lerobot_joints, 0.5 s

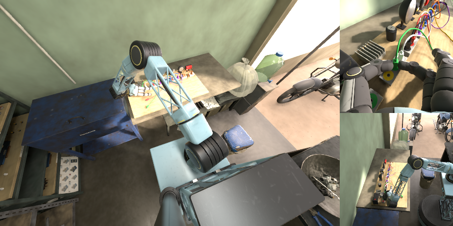R joints -12 64 27 89 88 -82 54, 811 169 54, 46 -74 -50, -83 -55 5, 9, tips 0 -19 157, 30 95 176, 0 13 160, -30 95 177. Torso joints 559. Camera 4 181 854, 49 -17 -86, -33 -94 0
{"j1.pos": -12.4, "j2.pos": 64.4, "j3.pos": 27.1, "j4.pos": 88.9, "j5.pos": 87.6, "j6.pos": -82.0, "j7.pos": 54.4, "grip.pos": 6, "thumb_x.pos": 0.0, "thumb_y.pos": -19.3, "thumb_z.pos": 157.1, "index_x.pos": 30.3, "index_y.pos": 94.6, "index_z.pos": 176.0, "middle_x.pos": 0.0, "middle_y.pos": 13.0, "middle_z.pos": 160.4, "ring_x.pos": -30.3, "ring_y.pos": 95.2, "ring_z.pos": 176.5, "t1.pos": 558.6}

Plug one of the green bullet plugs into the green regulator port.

{"j1.pos": -12.4, "j2.pos": 64.4, "j3.pos": 27.1, "j4.pos": 89.0, "j5.pos": 87.6, "j6.pos": -81.9, "j7.pos": 54.4, "grip.pos": 11, "thumb_x.pos": 0.0, "thumb_y.pos": -24.3, "thumb_z.pos": 157.1, "index_x.pos": 30.3, "index_y.pos": 94.4, "index_z.pos": 176.3, "middle_x.pos": 0.0, "middle_y.pos": 17.0, "middle_z.pos": 160.4, "ring_x.pos": -30.3, "ring_y.pos": 94.3, "ring_z.pos": 176.7, "t1.pos": 558.6}
